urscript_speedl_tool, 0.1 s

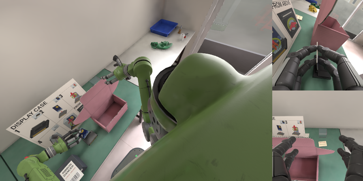R -149 472 457, -71 57 42, 51 0 86, 105, tips 18 -61 147, 18 60 147, -18 60 147, -18 -60 147. L -375 756 183, 61 38 70, 79 -34 -51, 0, tips 18 4 147, 18 -8 147, -18 -6 146, -18 6 146. Base. Head -47 55. Camera 838, 0 82 58, 100 0 0

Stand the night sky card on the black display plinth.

speedl(in_tool([0.000, 0.000, 0.000, 0.00, 0.00, 0.00]), a=5) # right
rq_move(43) # right
set_thumb([0.000, 0.000, 0.000]) # right
set_index([0.000, 0.000, 0.000]) # right
set_middle([0.000, 0.000, 0.000]) # right
set_ring([0.000, 0.000, 0.000]) # right
speedl(in_tool([-0.002, -0.002, 0.002, 0.00, 0.00, 0.00]), a=5) # left
rq_move(255) # left
set_thumb([0.000, 0.000, 0.000]) # left
set_index([0.000, 0.000, 0.000]) # left
set_middle([0.000, 0.000, 0.000]) # left
set_ring([0.000, 0.000, 0.000]) # left
set_base([0.000, 0.000, 0.00])
set_head([0.00, 0.00])
